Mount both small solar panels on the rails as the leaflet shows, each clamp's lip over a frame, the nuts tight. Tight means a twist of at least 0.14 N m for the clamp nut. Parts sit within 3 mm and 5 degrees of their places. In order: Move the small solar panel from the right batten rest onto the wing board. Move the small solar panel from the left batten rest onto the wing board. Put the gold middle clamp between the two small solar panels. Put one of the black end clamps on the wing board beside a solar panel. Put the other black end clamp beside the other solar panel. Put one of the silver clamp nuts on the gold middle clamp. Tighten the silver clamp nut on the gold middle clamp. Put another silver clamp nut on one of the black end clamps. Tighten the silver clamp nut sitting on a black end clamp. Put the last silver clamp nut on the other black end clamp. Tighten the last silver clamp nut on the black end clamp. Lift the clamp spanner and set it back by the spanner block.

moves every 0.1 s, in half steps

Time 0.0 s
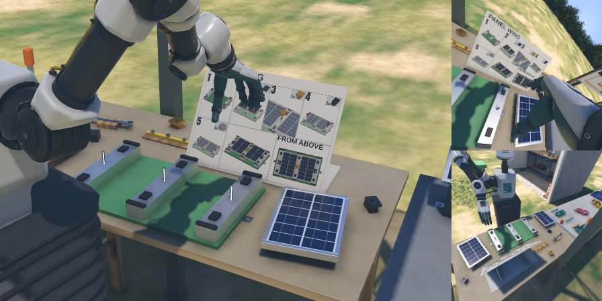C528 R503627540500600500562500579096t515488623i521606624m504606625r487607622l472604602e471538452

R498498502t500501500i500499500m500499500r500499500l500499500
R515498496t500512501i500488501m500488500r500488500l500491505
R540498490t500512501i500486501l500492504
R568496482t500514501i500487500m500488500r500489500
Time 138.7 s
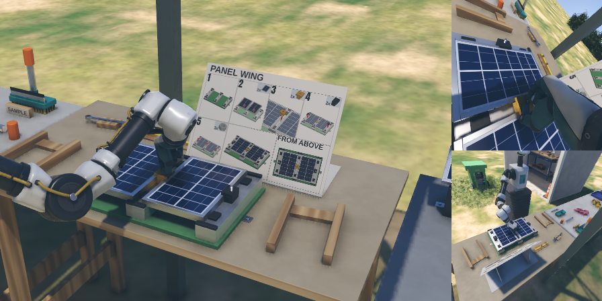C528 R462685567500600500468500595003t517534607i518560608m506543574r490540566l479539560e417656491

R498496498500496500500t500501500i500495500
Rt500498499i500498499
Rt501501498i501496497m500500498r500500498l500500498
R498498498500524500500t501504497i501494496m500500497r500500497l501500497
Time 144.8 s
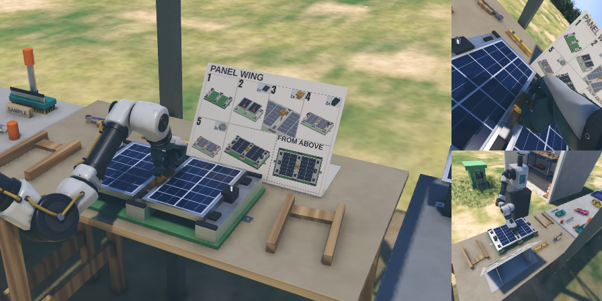C528 R462685567500600498520502598009t518530606i518564608m507543574r490540565l478539557e410665486

R500496502504390503500
R498496502504408503500t500505500i501495500l501500502
R498496502504444503500
R496498499502478500500i500495500
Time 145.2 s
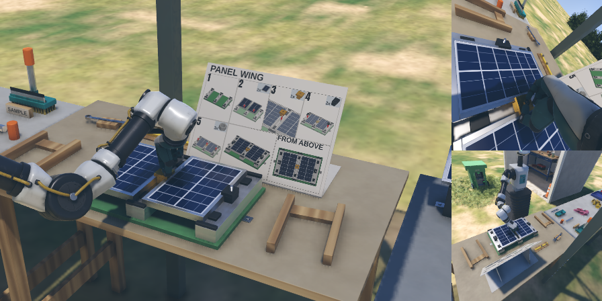C528 R462685567500600500468500595003t518533606i519560608m507543574r490540566l479539559e417656492

Rt500501500i500500499
Rt500499499i500498498r500500499
Rt500502498i501495497m500500497r500500497l500500498
R498498498500516500500t500504497i501492496
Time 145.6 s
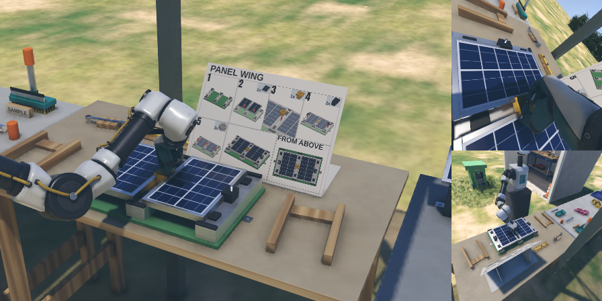C528 R462685567500600500468500595003t518534605i518560607m507543573r490540565l479539558e417656492

R498496498500556500500i501493497m500500497r500500497l501500497
R497496495500592500500t500505498i501493497m500500497r500500497
R497496495500612500500m500500497r500500497l501501497
R496498497500616500500m500500497r500500497
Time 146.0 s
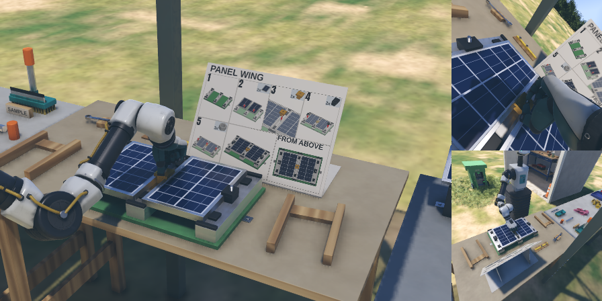C528 R462685567500600500518501598002t517534605i518560608m507543569r490540562l479539556e412663485

R496498497500618498500i502492496m500500497r500500497l500500498
R494498497500618498500t501504498m500500497r500501497l500500498
R494498499498620498500m500500497l500500498
R494498499498624500500i501492496m500500497r500501498l500501498
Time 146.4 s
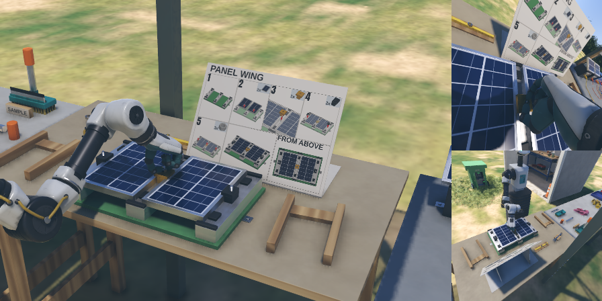C528 R462685567500600500588500547002t518534605i519560608m507544565r490541558l479540552e398672495

R494498499498624500500
R494496501498620500500t500504499i500494497m500501499
R494496501498584498500t500501500i500498499
R496494501498538498500t500499500i501501500m500500501r500500501l500499501
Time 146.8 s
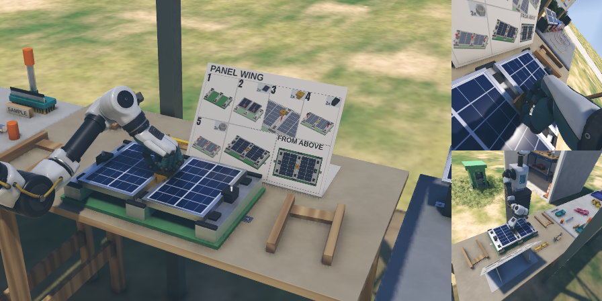C528 R461685567500600500598500482003t518534605i518560608m507544564r490541557l479541552e390668513

R496492499t500497500i500503500
R496492499500496500500t500496501i500503500
R496494499500460500500t500498500
R498496498500416500500t500499500i500502500m500499505r500500502l500500503
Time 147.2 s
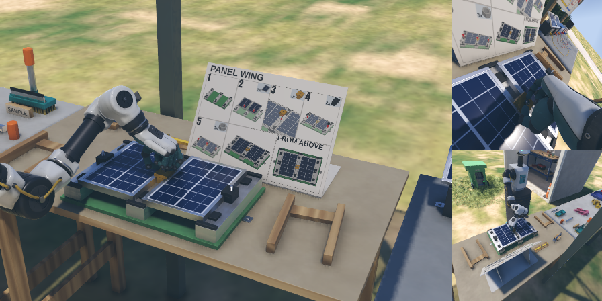C528 R461684567500600500600500497008t518531606i519563608m507544565r491541558l478540553e390669512

R501496496500386500500m500500506
R500494498502378500500t500500501i499501500m500500506r500499506
R500494500502378500500m499500505l500500502
R498494500502380500500t500500501r499500504
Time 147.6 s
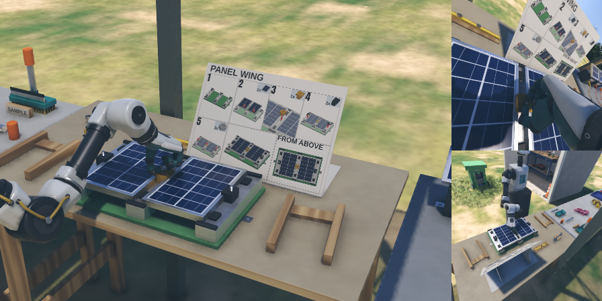C528 R462684567500600499578501563008t518530606i518564608m507543572r491540563l478540556e399671494

R498494500502382500500l500500502
R498494502502382502500m500501501r500500502
R500494502502384502500l501500502
R498496502502390502500
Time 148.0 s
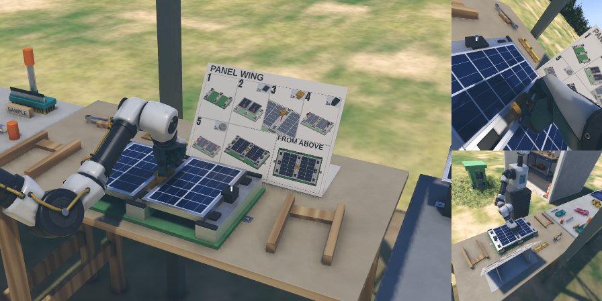C528 R462685567500600499500501600008t518530607i518564608m506544574r490540566l479540558e413662486

R498498500504410503500t500505500i501495500m500500501l501499502
R498498500504446501500
R498498498502480500500i501494500
Rt500498499i500499499
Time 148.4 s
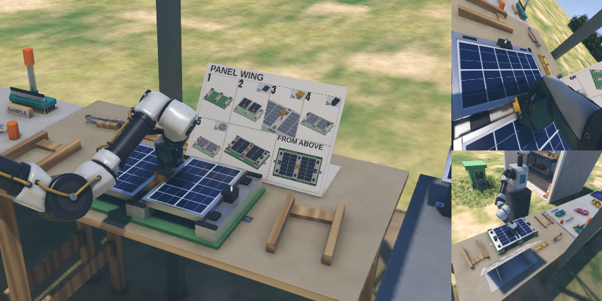C528 R462685567500600500468500595003t518534607i518560609m506543574r490540566l479539560e417656491

Rt500500498i500497498m500500499r500500499l500501499
Rt500503497i500495496m500500497r500500497l500500498
Rt500503498i501494497l501500497
Rt500503499m500500497r500500497l501500497
Rt500503499i501494497m500500497r500500497
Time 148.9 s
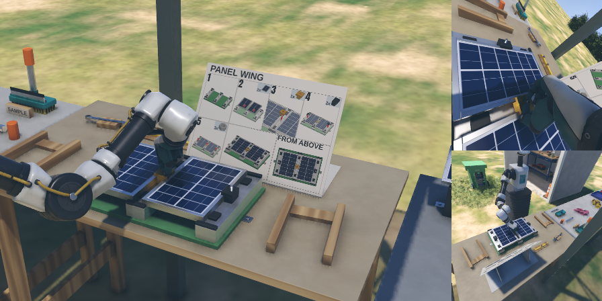C528 R462685567500600500468500595002t518534605i518560608m506543571r490540563l479539556e417656492

R498496498500504500500t500504499m500500497r500500497l500500497
R498496498500538500500t500505498i501492496m500500497r500500497
R498496498498578500500m500500497r500500497l500500498
R497496495498606498500i501492497m500500497r500501497l500501498
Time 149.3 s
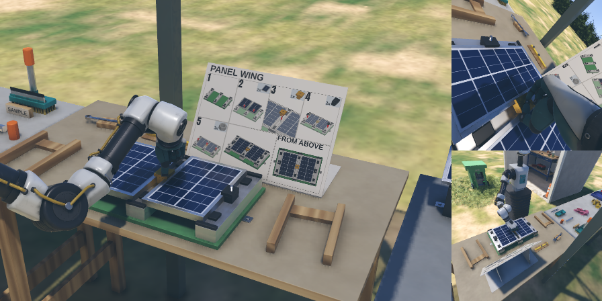C528 R462685567500600499500501600002t517535605i518560608m506544567r491540559l479539554e415660487

R496496497500616498500t501505498m500500497
R494496497500618498500m500500497
R494496499500618500500m500501498r499501499l500501499
R494496499500618500500
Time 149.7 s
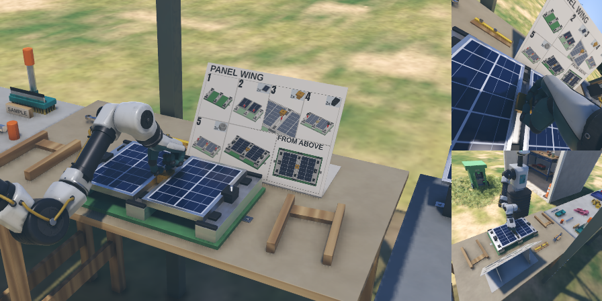C528 R462685567499600500572501570002t517535605i518559608m506544563r490541557l479541552e403670490

R494498499500620498500m500501499l500501499
R494498501498624498500r500501499l500501499
R494498501498624500500
R493496503498598500500t501503499i501497498
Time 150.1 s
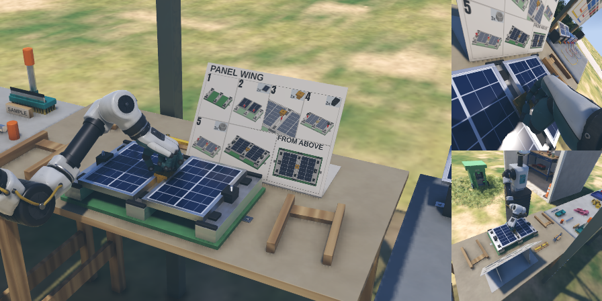C528 R462685566499600501600501495002t517534605i518558608m506545563r490542556l478542551e391670508

R493494503498556498500t501500500i500501500r500499501l500499501
Rt500498500i499502500
R496492499498504500500t500495500i499504500
R496492499500476502500t500496500
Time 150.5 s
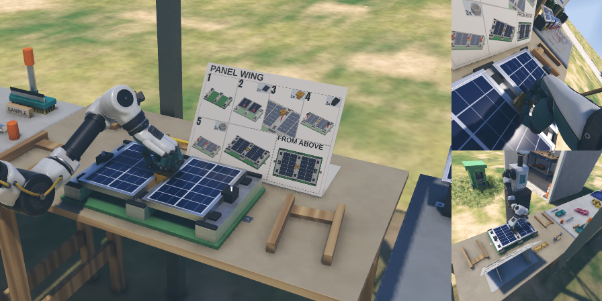C528 R461684567500600500598500481007t518531605i518562608m506545563r490541557l478541552e390668514

R498494500500432502500t500499500i500503500m500499502r500500501
R500498498500394500500t500500501m500499505r500500502l500500502
R501496496500378498500m500500506r500501504l501499505
R498494498502376500500m500500506r500500504
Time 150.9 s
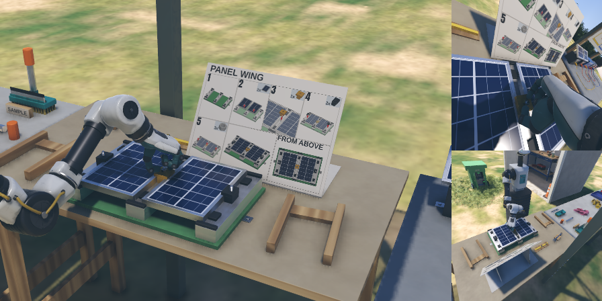C528 R462685566500600499588500548008t518531606i518564608m506544568r490541560l478540555e395672501

R498494500502380500500m500500506l500500503
R498494502502382500500r500500502l500500502
R498496502502384500500m500500503r500500502
R498496500502382502500r500500502
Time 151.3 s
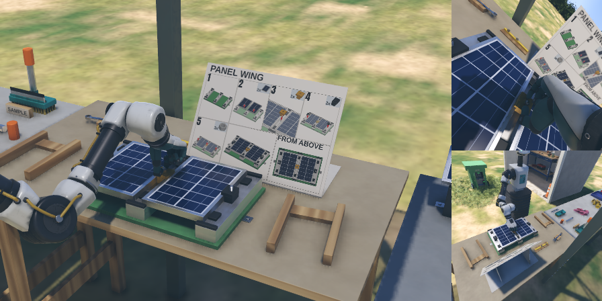C528 R462685567501600499527501596008t518530606i518564608m506544573r490541564l478540558e409666486

R500496500502386502500r500500502l500500501
R500496502504396503500t500505500i501494500r500499502l501499502
R498498502504432503500
R496498499502470500500i500494500
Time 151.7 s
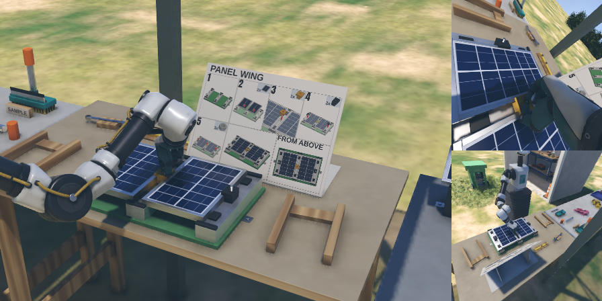C528 R462685567500600500469500595002t518534606i519560609m506544574r490540566l479539560e417656491

R496498497500492500500t500501500i500499499
Rt500499499i500497498l500500499
Rt500502498i501494497m500500497r500501498l500500498
R498496498500508500500t501504497i502492496r500500497l501500497
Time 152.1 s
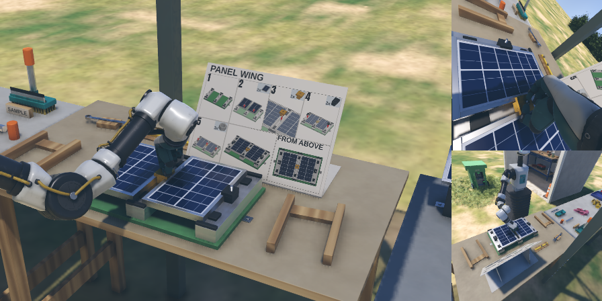C528 R462685567500600500468500595002t517534606i518559608m506544572r490540565l479539559e417656492

R498496498498544500500m500500497r500500497
R497496495498582500500t501505498i501492497m500500497r500500497l501500497
R495496495500608498500m500500497r500500497
R495496495500614498500m500500497r500500497l500500498
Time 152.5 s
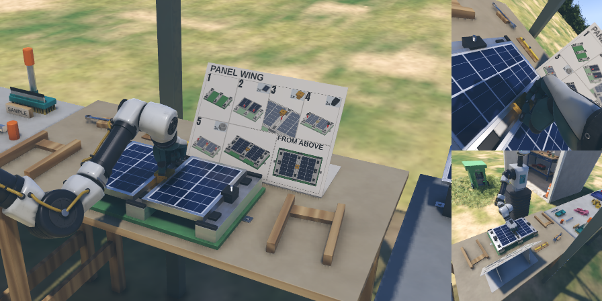C528 R462685567500600499512501599001t518535605i518559609m506544569r490540561l480539555e413663486

R494498497500618498500t500505498i501491495m500500497r500500497l500500498
R494498497500618500500m500500497l500500498
R494498499500620498500m500500497r500501497l500501498
R494498499498622498500i502491495m500500497
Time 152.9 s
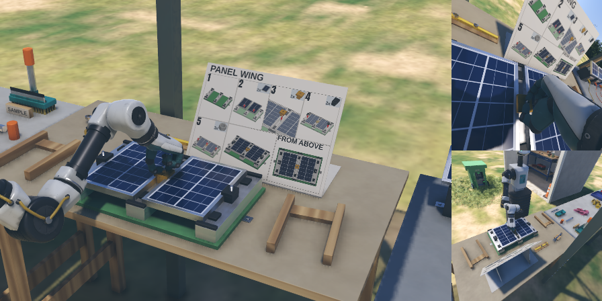C528 R462685567499600500585500552001t518535606i518559609m506544565r491540558l479539553e399671494

R494498499498622498500m500501498l500501499
R494498499498624500500i502492495r499501499
R494496501498596498500t500502499i500496498
R494494501498552498500t500499500i499500500m500499501r500500501
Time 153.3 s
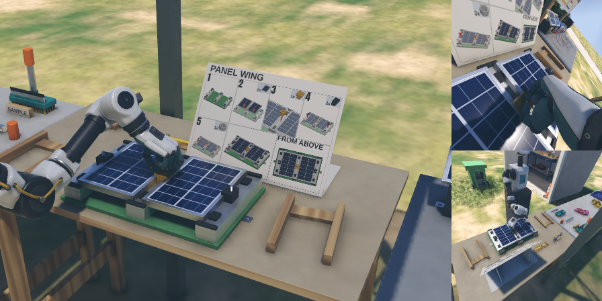C528 R461685567500600500599500484002t517535605i518559609m506545563r490541557l479540552e390668512

Rt500498500i499503500r501499501
R496492499t500495502i499504500
R498492500500472500500t500496501
R498492500500426500500t500498500i499503500m500500502r500500501l500499501
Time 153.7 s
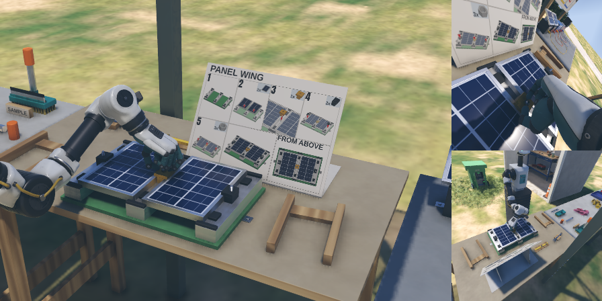C528 R461684567500600500599500486008t517530607i518563609m506544564r491540558l479540552e390668513

R500496498500392500500i500502499m500500506r499500503l501498503
R501496496502378500500i500501499m500500506r499499504l500499505
R500496498502378500500m500500506
R498494500502380500500m500500505r500501504
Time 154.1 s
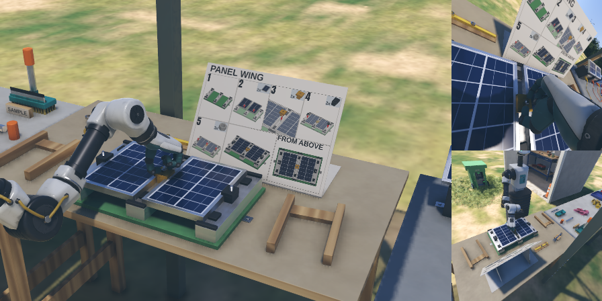C528 R462685567500600499581501558009t517530606i518564608m506543570r490539562l479539556e398672495

R498494502502382500500r500501504l500500502
R498494502502382502500
R498496500502384502500r500500502l501500502
R500496500504388503500
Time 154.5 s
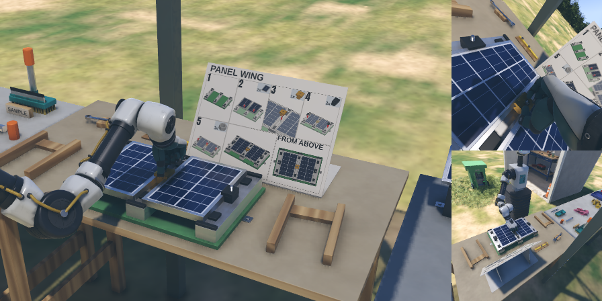C528 R462685567501600498505501600009t517530606i518564608m506543574r490540566l479539559e412663486

R500496500504402503500t500505500i501495500
R498496502502436502500
R496498499502472500500i500495500
Ri500495500
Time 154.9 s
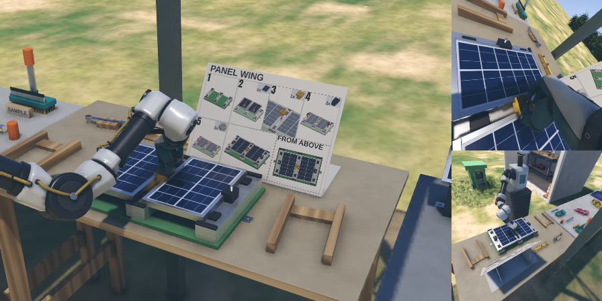C528 R462685567500600500468500595002t517534606i518560608m506543574r490540566l479539559e417656492

R496496497500500500500t500497500i500499499
R498498498t501499499i501497498r500500499
Rt501502498i501494496m500500497r500500497l500500498
Rt500505497i501493496l500500497
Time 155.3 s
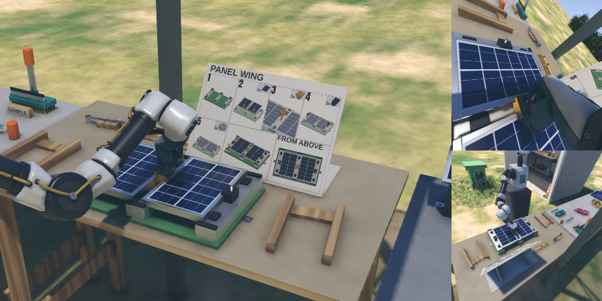C528 R462685567500600500468500595002t518534605i518559608m507543572r490540564l479539558e417656492

Rt500504498m500500497r500500497l501500497
Rt500505499i501492497m500500497r500500497l501501497
R499496496500526500500m500500497r500500497
R499496496500568498500m500500497r500500497l500500498
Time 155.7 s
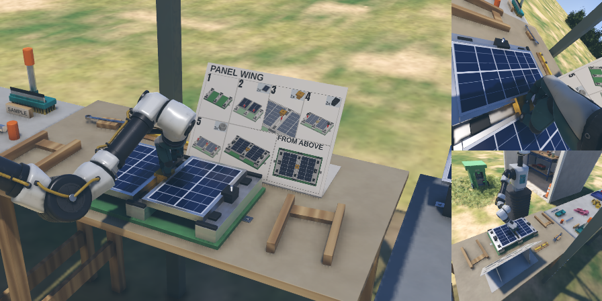C528 R462685567500600500478500597001t518535606i518559608m507543568r490540561l479540555e417657491

R497498495498600498500m500500497r500500497l500500498
R497498495500614498500t500505498m500500497l500500498
R496498497500618500500m500500497r500501498l500501498
R494498497500620500500
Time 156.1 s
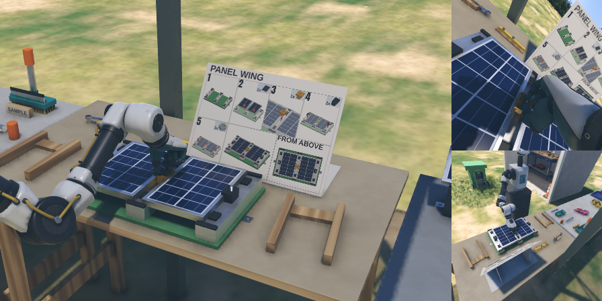C528 R462685567500600499542501591001t518535606i518559609m507544565r491540558l479540552e408667486

R494498497500620498500i502492495m500501498r499501498l500501499
R494498499498622498500
R494498499498622498500
R494498501498624500500m500501499r500502499l500501499
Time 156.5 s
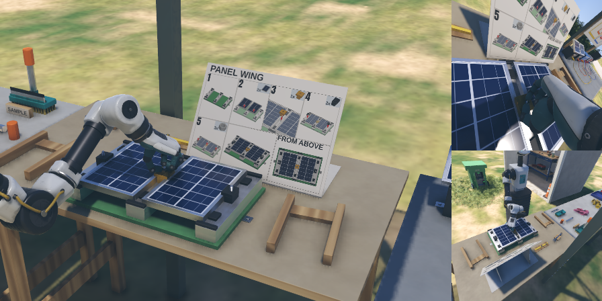C528 R462685567499600500598501522002t518535606i519559608m507545563r490541556l478541551e394672502

R494496501498610498500t500503498i500495497r500501500
R494494501498570498500t500501500i500499500m500499500r500499500l500500501
R496492501500530498500t500499500i500502500m500499501l500499501
R496492499t500496500i500503500
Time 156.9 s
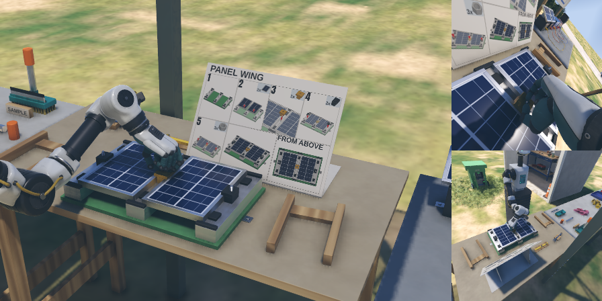C528 R461685567500600500598500481003t517534606i519560608m507544563r490541557l478541552e390668514

R496492499500488500500t501495501i500504500
R498494498500446500500t501498500i500504500m500500501r500500501l501500501
R500496498500404500500t500499501m500499505r500500502l500500503
R501496496500382500500i499501499m500499507r500499506l501499503
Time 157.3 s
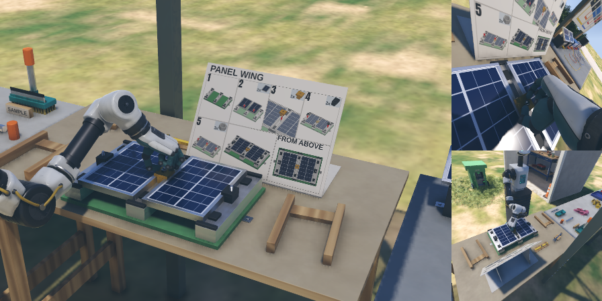C528 R461685567499600499597501523008t518531606i518564608m507543567r490541558l478541554e392671507

R500494498500378500500m500499507r500499504l501497503
R500494498502378500500m500500505l501499505
R498494500502380500500m500501504r500500502
R498494500502382502500r500500502
